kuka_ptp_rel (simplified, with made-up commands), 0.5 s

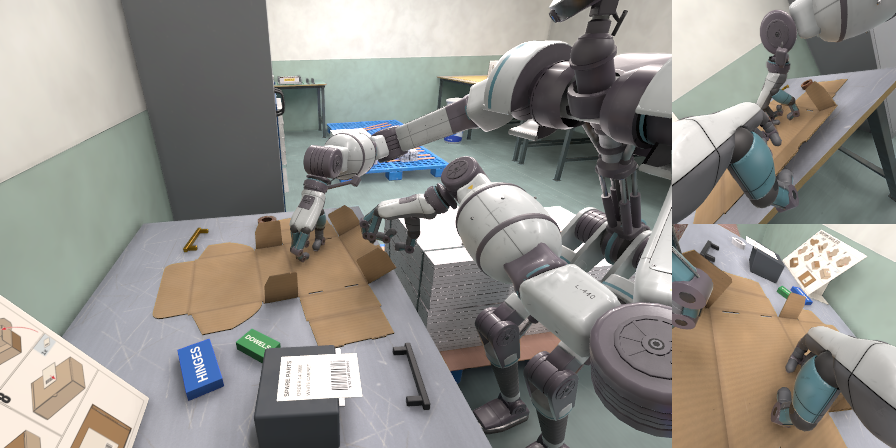R joints 67 57 -42 114 64 -61 2, 683 -233 -1, 1 0 -100, 75 66 1, 16, tips 25 33 131, 26 85 133, 9 54 92. L joints 91 29 -86 136 15 -84 72, 521 -127 47, 21 -14 -97, -84 48 -25, 29, tips 24 -24 134, 24 -92 135, 9 -54 93. Torso joints 376. Base. Camera 892 564 496, -30 -84 -44, -94 34 -2

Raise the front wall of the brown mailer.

R: PTP_REL {A1 -0.07, A2 -0.01, A3 -0.03, A4 -0.04, A5 -0.03, A6 0.06, A7 -0.02}
R: GRIP(20.6)
L: PTP_REL {A1 -3.40, A2 -5.97, A3 0.12, A4 -6.23, A5 -4.99, A6 -12.21, A7 8.61}
L: GRIP(28.8)
